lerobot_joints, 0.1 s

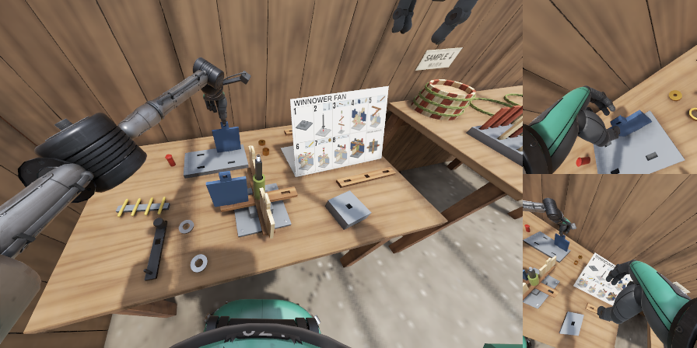R joints 99 54 -43 103 84 -105 32, 468 -228 510, -1 6 -100, 97 23 1, 52, tips 15 13 124, 23 80 126, 7 80 126, -10 41 65, -22 39 59. L joints 85 12 -67 38 43 -65 42, 746 160 189, -1 -1 -100, -97 -25 1, 30, tips 15 -24 124, 24 -70 125, 6 -69 125, -10 -40 66, -21 -39 60. Torso joints 251. Base. Head 1 42. Camera 134 1 560, 66 1 -75, 2 -100 0
{"right_j1.pos": 99.2, "right_j2.pos": 54.4, "right_j3.pos": -43.0, "right_j4.pos": 103.4, "right_j5.pos": 83.6, "right_j6.pos": -104.7, "right_j7.pos": 32.1, "right_grip.pos": 55, "right_thumb_x.pos": 14.9, "right_thumb_y.pos": 12.7, "right_thumb_z.pos": 124.5, "right_index_x.pos": 23.5, "right_index_y.pos": 79.7, "right_index_z.pos": 125.6, "right_middle_x.pos": 6.5, "right_middle_y.pos": 80.4, "right_middle_z.pos": 125.6, "right_ring_x.pos": -9.7, "right_ring_y.pos": 40.6, "right_ring_z.pos": 65.4, "right_little_x.pos": -21.5, "right_little_y.pos": 39.4, "right_little_z.pos": 59.2, "left_j1.pos": 84.6, "left_j2.pos": 11.9, "left_j3.pos": -66.6, "left_j4.pos": 38.3, "left_j5.pos": 43.1, "left_j6.pos": -64.7, "left_j7.pos": 42.5, "left_grip.pos": 31, "left_thumb_x.pos": 15.1, "left_thumb_y.pos": -24.5, "left_thumb_z.pos": 123.9, "left_index_x.pos": 23.6, "left_index_y.pos": -69.6, "left_index_z.pos": 125.2, "left_middle_x.pos": 5.9, "left_middle_y.pos": -69.2, "left_middle_z.pos": 125.1, "left_ring_x.pos": -9.6, "left_ring_y.pos": -40.2, "left_ring_z.pos": 66.5, "left_little_x.pos": -21.4, "left_little_y.pos": -39.3, "left_little_z.pos": 59.7, "t1.pos": 250.8, "forward.pos": 0.0, "left.pos": 0.0, "turn_left.pos": 0.0, "pan.pos": 0.9, "tilt.pos": 42.2}

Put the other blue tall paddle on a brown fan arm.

{"right_j1.pos": 99.2, "right_j2.pos": 54.4, "right_j3.pos": -43.0, "right_j4.pos": 103.5, "right_j5.pos": 83.6, "right_j6.pos": -104.7, "right_j7.pos": 32.1, "right_grip.pos": 55, "right_thumb_x.pos": 15.0, "right_thumb_y.pos": 13.1, "right_thumb_z.pos": 124.5, "right_index_x.pos": 23.4, "right_index_y.pos": 79.9, "right_index_z.pos": 125.6, "right_middle_x.pos": 6.5, "right_middle_y.pos": 79.6, "right_middle_z.pos": 125.6, "right_ring_x.pos": -9.7, "right_ring_y.pos": 40.6, "right_ring_z.pos": 65.0, "right_little_x.pos": -21.3, "right_little_y.pos": 39.4, "right_little_z.pos": 59.0, "left_j1.pos": 84.6, "left_j2.pos": 11.7, "left_j3.pos": -66.6, "left_j4.pos": 37.8, "left_j5.pos": 42.9, "left_j6.pos": -64.4, "left_j7.pos": 42.5, "left_grip.pos": 31, "left_thumb_x.pos": 15.1, "left_thumb_y.pos": -24.1, "left_thumb_z.pos": 123.8, "left_index_x.pos": 23.6, "left_index_y.pos": -69.8, "left_index_z.pos": 125.1, "left_middle_x.pos": 5.9, "left_middle_y.pos": -69.2, "left_middle_z.pos": 125.0, "left_ring_x.pos": -9.6, "left_ring_y.pos": -40.2, "left_ring_z.pos": 66.5, "left_little_x.pos": -21.0, "left_little_y.pos": -39.3, "left_little_z.pos": 59.5, "t1.pos": 250.8, "forward.pos": 0.0, "left.pos": 0.1, "turn_left.pos": 0.0, "pan.pos": 0.9, "tilt.pos": 42.2}
